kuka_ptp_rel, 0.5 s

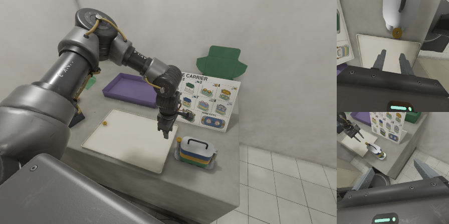R joints 110 81 -79 136 -63 17 -73, 433 -314 426, 45 55 -71, 77 -63 0, 110. L joints 104 24 -125 112 -58 1 -95, 475 200 158, 0 0 -100, -100 -2 0, 38. Torso joints 833. Base. Camera 122 33 709, 62 29 -73, 43 -90 0

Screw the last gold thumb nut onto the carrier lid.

R: PTP_REL {A1 -0.32, A2 0.23, A3 -0.21, A4 0.01, A5 0.28, A6 -0.23, A7 -0.37}
L: PTP_REL {A1 -4.66, A2 15.33, A3 1.61, A4 -1.52, A5 -3.10, A6 -3.84, A7 21.28}
L: GRIP(39.6)
SET_torso({t1 2.1})
